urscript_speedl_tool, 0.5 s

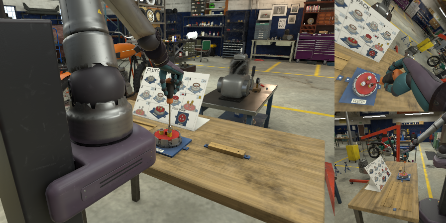R 10 246 912, 0 100 1, 72 0 69, 25, tips 14 26 124, 24 66 125, 6 66 125, -10 43 56, -22 42 51. Base. Camera 489, 0 34 94, 100 0 0

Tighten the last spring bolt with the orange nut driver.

speedl(in_tool([0.000, -0.001, 0.001, 0.00, -0.01, 1.77]), a=5)
rq_move(229)
set_thumb([0.000, 0.000, 0.000])
set_index([0.000, 0.000, 0.000])
set_middle([0.000, 0.000, 0.000])
set_ring([0.000, 0.000, 0.000])
set_little([0.000, 0.000, 0.000])
set_base([0.000, 0.000, 0.000])
